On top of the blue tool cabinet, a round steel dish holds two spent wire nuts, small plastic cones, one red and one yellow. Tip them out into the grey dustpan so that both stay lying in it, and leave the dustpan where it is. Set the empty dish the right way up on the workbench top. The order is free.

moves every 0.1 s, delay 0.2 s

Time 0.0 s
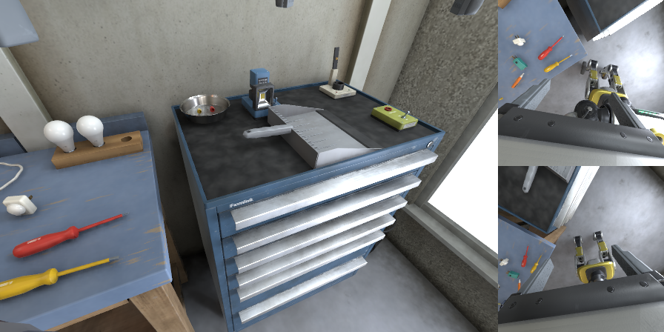C540 R522505300500600500592500460110e562468243 L453508293500600500592500460110e399479253

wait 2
L498500502500499499500
L496500505501498497500
L494500509502497496500
L491501512503497494500e491509498
L488502516504496492500e489512497
L486503519504494491500e486516499
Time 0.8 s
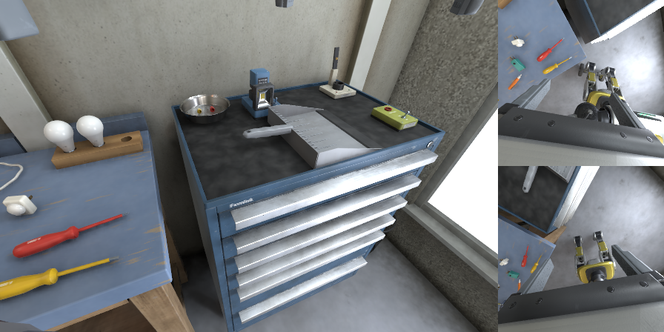C540 R522505300500600500592500460110e562468243 L451508296504600502593497463110e397481254

L483504522504493490500e485519502
L481506525504493489500e483522502
L480509528505493489500e482525504
L479512530505492489500e483528506
L479515533504492488500e483531508
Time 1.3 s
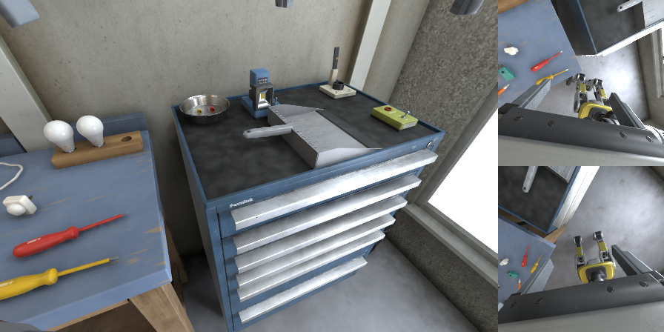C540 R522505300500600500592500460110e562468243 L443511307522597510595481473110e389490254

L480519536504493488500
L482524538504494489500
L486528540504494490500e489534517
L491531541503495491500e491535520
L497534542503496492500e495534525
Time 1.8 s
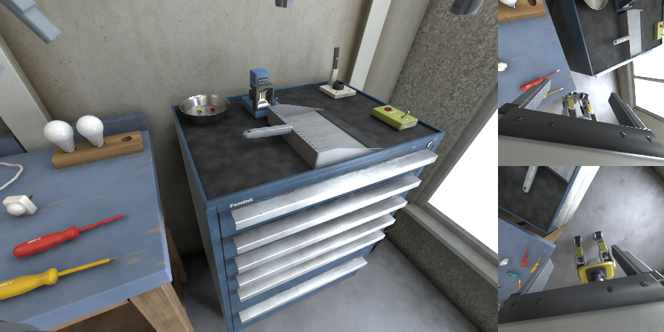C540 R522505300500600500592500460110e562468243 L433521326541589521591462483110e381507259

L503537542503498494500e498533527
L510538542503499497500e502530531
L517538542503501499500e506525534
L523537541504502501500e509520534
L528534539505503503500
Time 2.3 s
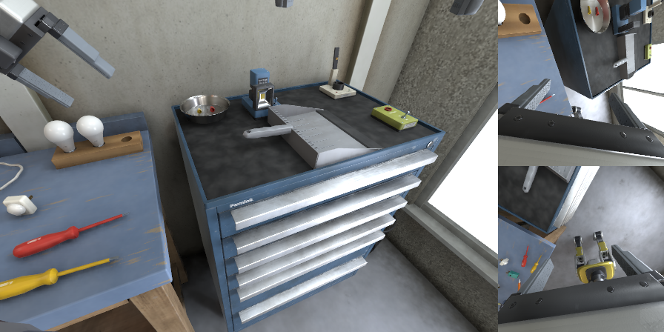C540 R522505300500600500592500460110e562468243 L434540349550582527587452485110e379524273

L533531536506505505500e516514535
Re501498500 L535528534507506506500e518508534
Re501500500 L536524532508506508500e520502532
Re500502500 L537519531510507510500e522497532
Re499501500 L537515528511508511500e523493529
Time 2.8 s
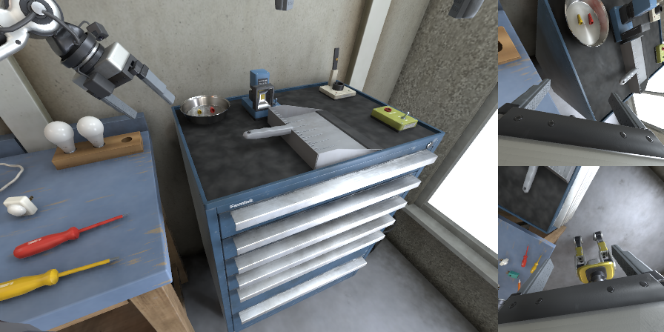C540 R522506300500600500592500460110e562468243 L450557368547583531588461473110e386533292

L533510525512508512500e523491526
L529506523512508512500e523489523
L526504522512508512500e522486520
L523500520513507513500e520484516
L520497518513507512500e519482513
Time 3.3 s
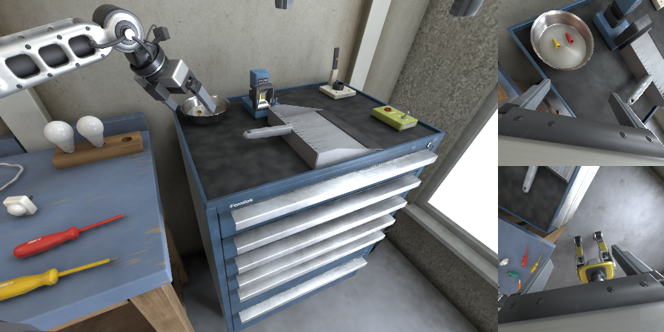C540 R522505300500600500592500460110e562467243 L469563382534584542588487454110e399529307

L517495516512506511500e518484511
L513493515511506511500e517484509
L511492514510505510500e515484507
L509492512509504508500e513486505
L507493509507503507500e510489503
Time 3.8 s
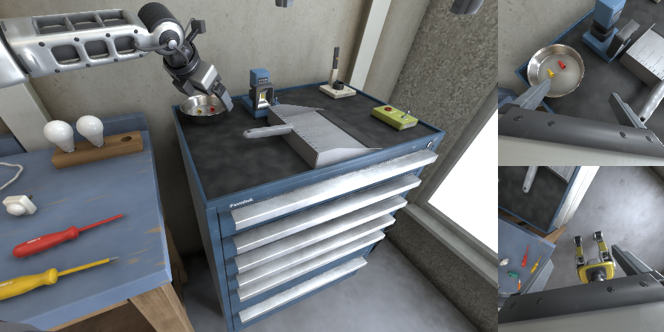C540 R522505300500600500592500460110e562468243 L478561391523579557581517444110e409520314

L504494507506503506500e507492502
L503495505504502504500e504495501
L502497503502501502500e503497501
L501499501501501501500e501498500
hold
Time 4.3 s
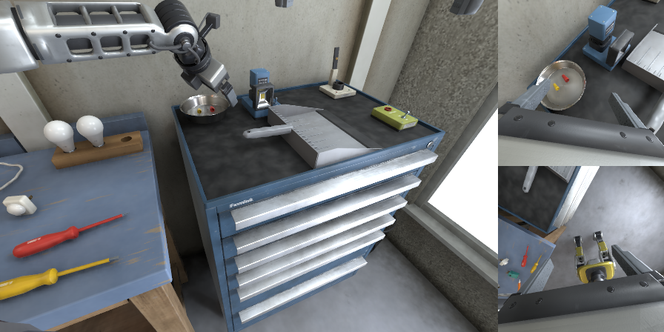C540 R522505300500600500592500460110e562468243 L481558395518574565576531443110e414515316

hold
L500511504500500500460
L501523509500500500460
L501533512500500500460
L502535512500500500462
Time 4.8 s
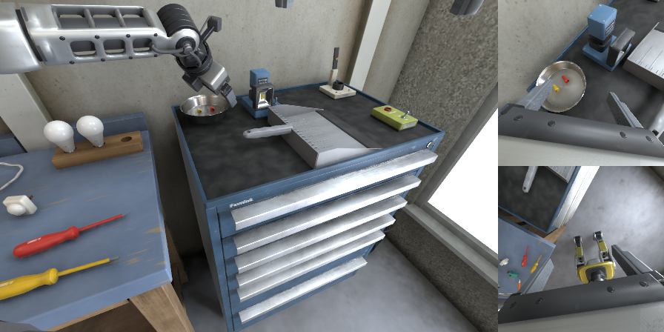C540 R522505300500600500592500460110e562468243 L481561397518574565575533443086e415515316

L502531511
L502525509
L501518507
L501512504
L501506502
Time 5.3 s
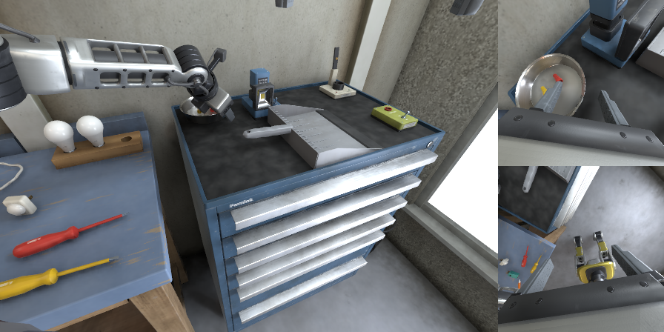C540 R522505300500600500592500460110e562468243 L482576403518574565575533443053e419521320

hold
hold
L500499500500500500467
hold
hold
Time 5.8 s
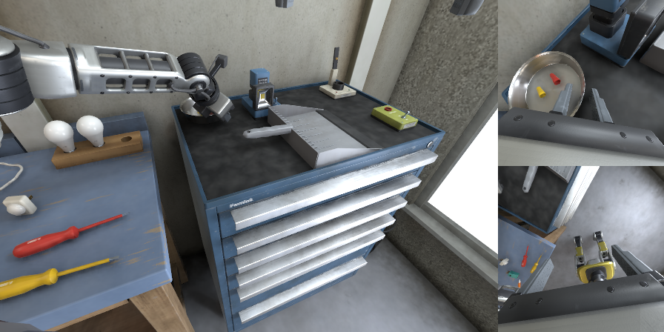C540 R522505300500600500592500460110e562468243 L483579403518574565575533443028e421523320

hold
L500499500
L500494500
L500487500
L500478500
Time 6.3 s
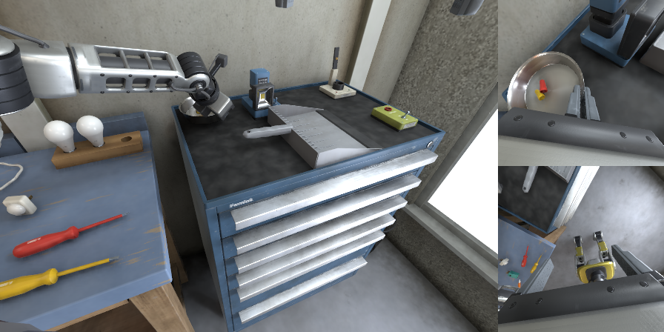C540 R522505300500600500592500460110e562468243 L483578403518574565575532442005e421522320

L499473499
L500472500
L500476500
L500485500501500501500
Le501494499
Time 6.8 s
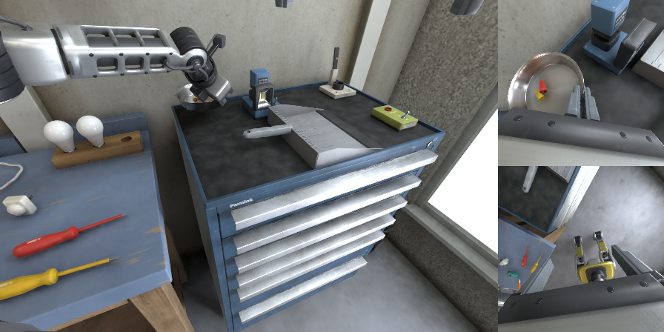C540 R522505300500600500592500460110e562468243 L483567403518574565575532442005e420519319

hold
hold
L505487496499498499500
L510474490497496497500
L518464482495495494500
